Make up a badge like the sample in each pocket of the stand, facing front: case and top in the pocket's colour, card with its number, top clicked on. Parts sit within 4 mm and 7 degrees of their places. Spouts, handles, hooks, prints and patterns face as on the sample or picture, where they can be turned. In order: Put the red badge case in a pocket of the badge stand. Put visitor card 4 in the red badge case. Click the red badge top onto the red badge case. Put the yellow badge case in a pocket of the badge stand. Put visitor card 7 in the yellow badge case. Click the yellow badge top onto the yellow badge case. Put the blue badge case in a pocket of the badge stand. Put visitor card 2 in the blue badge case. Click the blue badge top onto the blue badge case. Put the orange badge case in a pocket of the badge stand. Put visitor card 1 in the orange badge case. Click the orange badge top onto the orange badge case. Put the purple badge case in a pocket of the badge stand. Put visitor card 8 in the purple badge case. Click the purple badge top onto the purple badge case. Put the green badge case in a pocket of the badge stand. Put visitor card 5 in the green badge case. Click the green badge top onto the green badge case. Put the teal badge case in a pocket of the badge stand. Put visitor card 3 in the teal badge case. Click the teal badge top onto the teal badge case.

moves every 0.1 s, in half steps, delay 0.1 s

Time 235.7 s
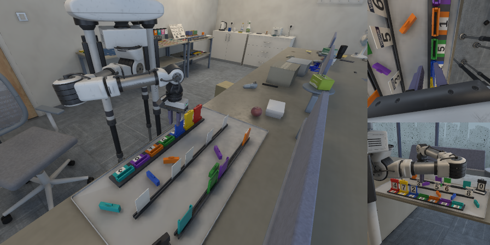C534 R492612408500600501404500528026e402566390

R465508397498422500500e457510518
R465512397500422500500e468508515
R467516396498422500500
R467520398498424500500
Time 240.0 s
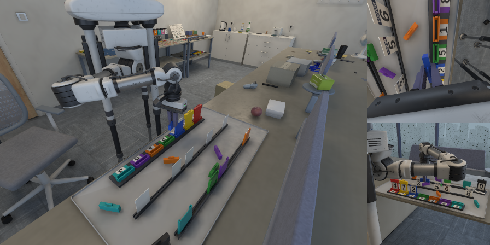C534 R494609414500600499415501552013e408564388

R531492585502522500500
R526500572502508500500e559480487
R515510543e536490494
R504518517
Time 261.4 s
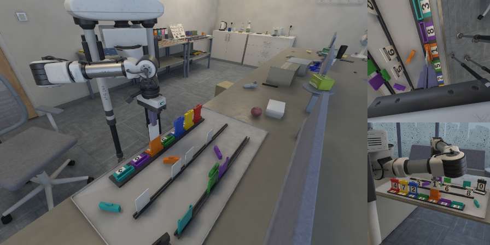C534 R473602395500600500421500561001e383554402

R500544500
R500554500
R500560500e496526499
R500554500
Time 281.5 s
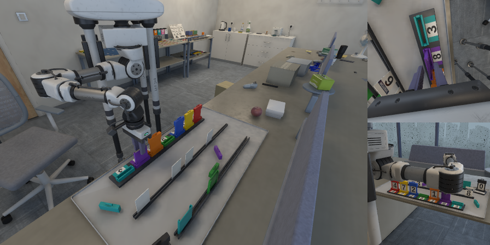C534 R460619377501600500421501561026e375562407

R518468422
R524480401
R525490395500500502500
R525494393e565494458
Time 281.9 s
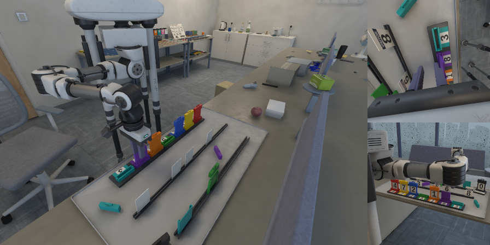C534 R465613360501600501421500561026e386560399

R526500391e569492461
R524506397e568498465
R522512407
R517516430
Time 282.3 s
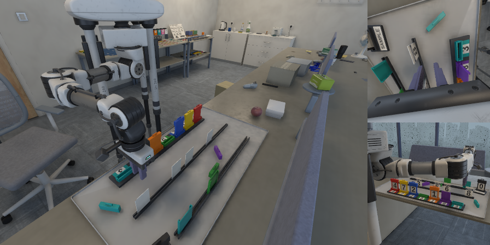C534 R470613337500600501421500561026e401560391

R509522461
R504520484
hold
hold
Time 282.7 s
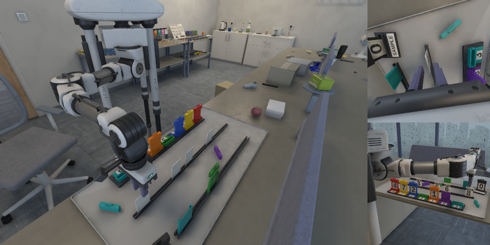C534 R472617330500600501421500561026e405562389

hold
hold
hold
R500512500
R500522500
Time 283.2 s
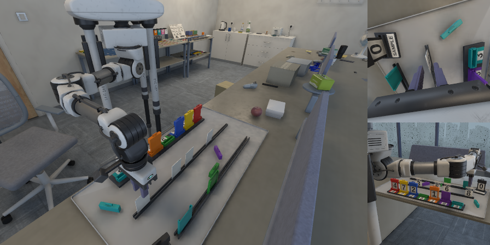C534 R472617330500600500421500561026e405563389

R500526500
R500524500500500500474
R500516500
R500508500
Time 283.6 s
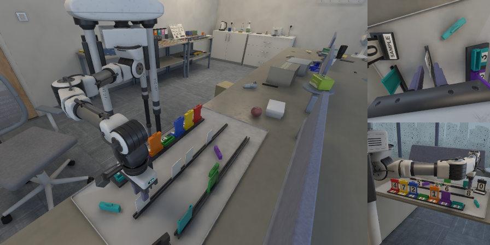C534 R472622330500600500421500561026e404566389

hold
hold
hold
hold
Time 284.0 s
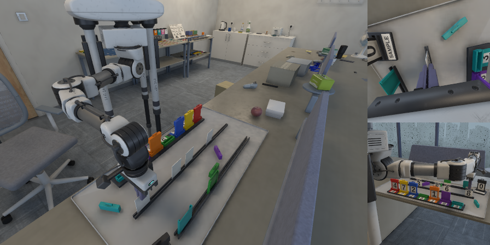C534 R472623330500600500421500561001e404566389

hold
hold
R502488500
R502476500e502480499
R499458504
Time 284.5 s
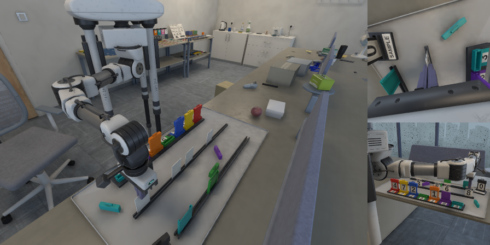C534 R472620330500600500421500561001e405564389

R497444514
R491438539
R484436560e456462522
R480442577
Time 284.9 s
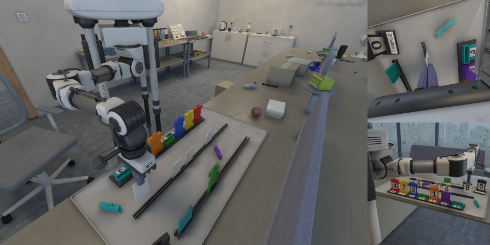C534 R470607337500600500421500561001e399557392

R479450588
R478458593
R477466595e444484536
R477474597e446482538
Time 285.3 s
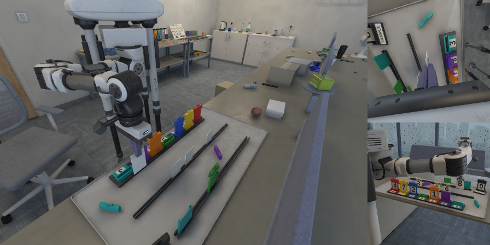C534 R466598357500600499421501561001e386553400

R477480597e450482539
R479488590
R482498574
R489512545502500499500
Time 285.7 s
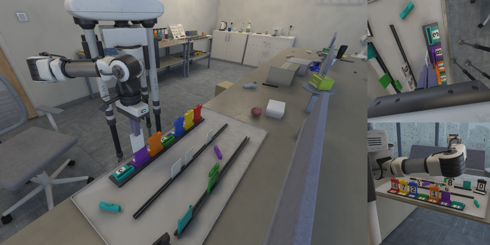C534 R461595376500600499421500561001e377551407

R496520518
R499514504
hold
hold
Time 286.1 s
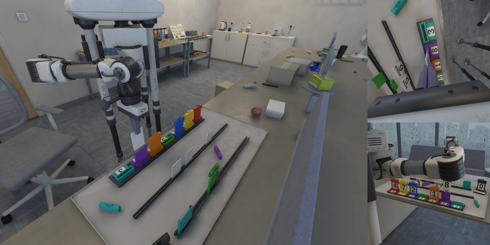C534 R460598378500600500421500561001e376553408

hold
R500502500
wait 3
R500504500
R500508502
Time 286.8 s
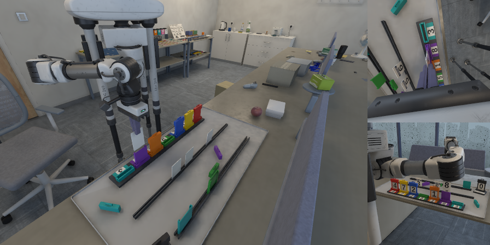C534 R460598378500600500421500561001e376553408

R501508502
R501510502
R500514502
R500518500e498502501
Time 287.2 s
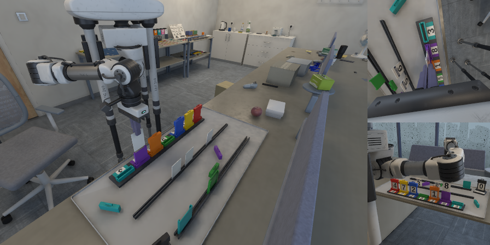C534 R460601379500600500421500561001e375554408

R500530500
R500544500
R500556502
R500560500
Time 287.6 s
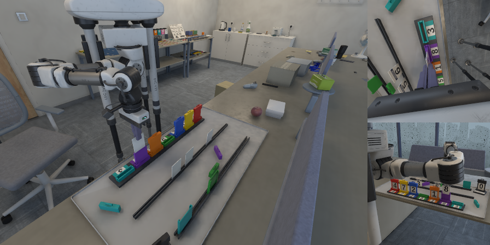C534 R460608378500600500421500561001e375558408

R500554500e498522500
R500542500
R500522500
R500508500
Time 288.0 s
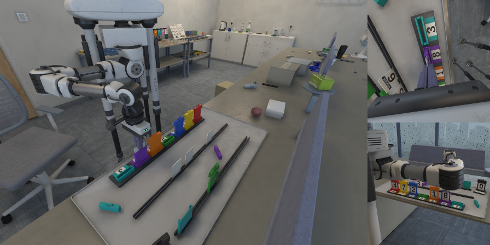C534 R460619378500600500421500561001e374563408

hold
hold
R500500500500500500525
hold
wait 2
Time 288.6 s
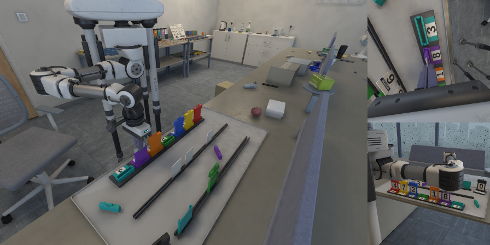C534 R460619378500600500421500561007e374563408

hold
hold
R500494500
R500484500
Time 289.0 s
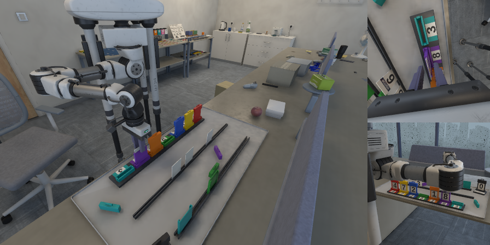C534 R460619378500600500421500561026e374562408

R510472502500498500500
R527464506
R553466511500492500500
R579478515500482500500e564480454
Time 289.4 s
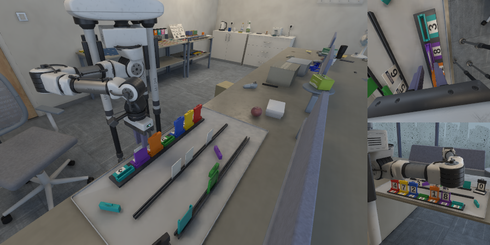C534 R466612380501600500419500559026e379559404

R595492516500474500500e578488447
R598500519500468500500e586494449
R596506519500464500500e589498453
R594508518500464500500
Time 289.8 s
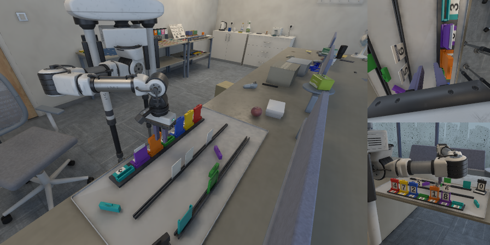C534 R487611384500600500408500538026e397557393

R594510518500464500500
R594514518500464500500
R594516518500464498500e592506477
R594518518500464498500e591504482
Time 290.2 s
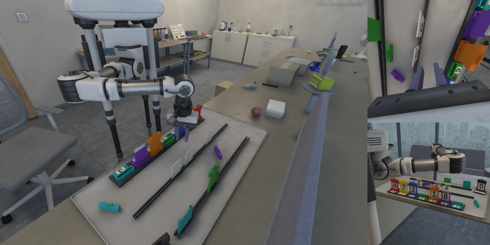C534 R508614388500600501401500512026e418559386

R594518518498466500500e593508487
R594522520498466500500e596516492
R594526518500470498500e595518498
R592532518500476498500e594514504
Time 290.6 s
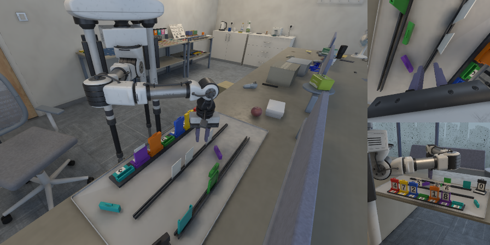C534 R529619392500600501401500487026e439562384

R585536516498484500500
R572540515
R549538510
R524532504500500498500
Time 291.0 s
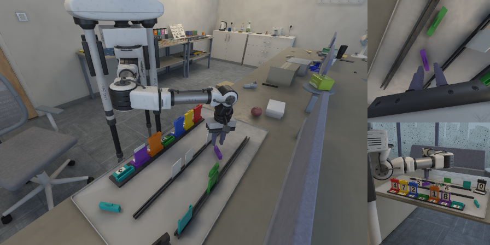C534 R544627395499600500402499480026e455566386

R506520501
hold
hold
hold
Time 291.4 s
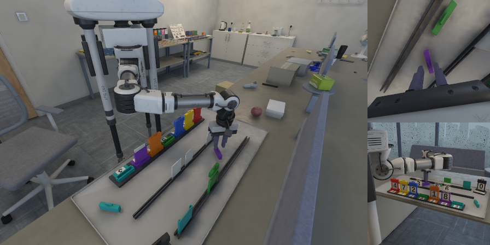C534 R545630396500600500402500480026e455568386

R500500498
hold
hold
hold
R498510500
